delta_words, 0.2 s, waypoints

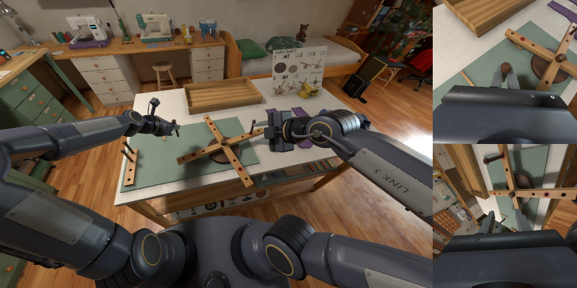R 145 366 339, -39 70 59, 9 67 -73, 46. L -189 474 484, 41 66 62, 83 1 -56, 11. Base. Camera 634, 0 78 62, 100 0 0

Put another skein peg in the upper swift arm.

R right 0 tipaway 0 L right 83 away 60 cw 6 close 11 B500500499
